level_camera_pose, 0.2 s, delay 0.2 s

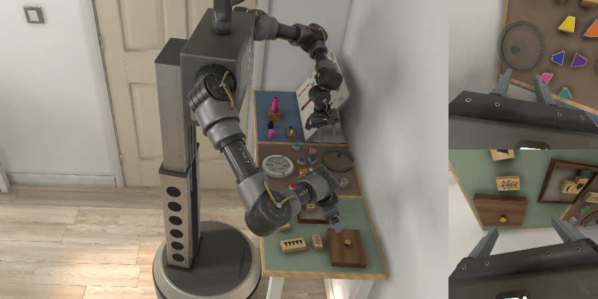R 398 1151 1006, 40 90 18, -32 -5 95, 110. L 482 1172 1479, 33 94 -8, -94 33 1, 47. Base. Camera 1285, 2 65 76, 100 -3 0
R599788502540590518468495595110 L620793620533594492406533501047 B500500500

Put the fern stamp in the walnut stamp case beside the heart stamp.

R595795498535593507486498599110
